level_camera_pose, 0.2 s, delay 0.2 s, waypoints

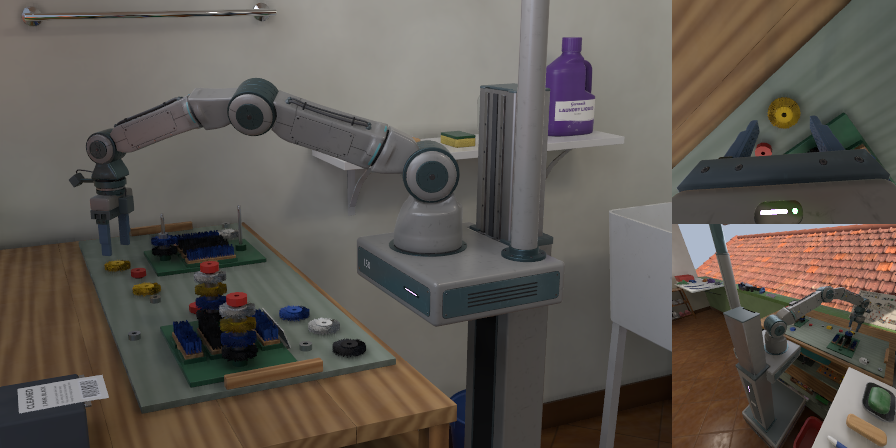R -501 516 1755, 0 100 1, 23 -1 97, 73. Base. Camera 1465, 0 26 97, 100 2 0
R375629689500600501523499597073 B500500500

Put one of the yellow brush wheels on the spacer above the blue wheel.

R375639689 B501500500
